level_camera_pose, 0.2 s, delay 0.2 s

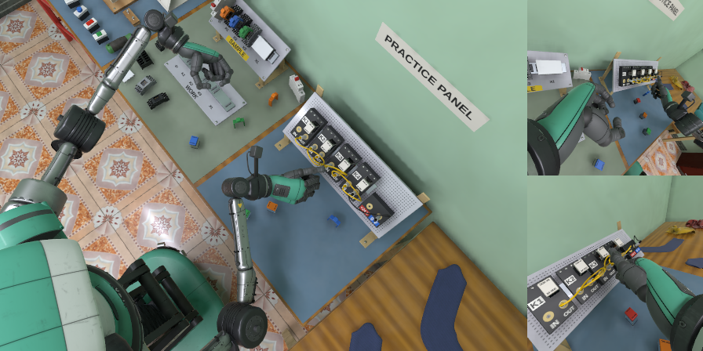R 113 987 325, 47 66 59, 85 -17 -50, 0, tips 65 96 80, 22 54 80, 5 55 84, -12 51 78, -29 49 69. L -129 887 524, 23 47 -85, -90 -23 -38, 12, tips 18 -28 106, 18 -66 108, 6 -44 74, -10 -40 66, -22 -39 60. Base. Camera 1125, 0 95 30, 100 0 0
R528747331547566559585483450000t500500500i500500500m500500500r500500500l500500500 L468722381523547415410477462012t500500500i500500500m500500500r500500500l500500500 B500500500

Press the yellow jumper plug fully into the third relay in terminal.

R528747332548565559584485448000t499500500i501500501 Lm500500499
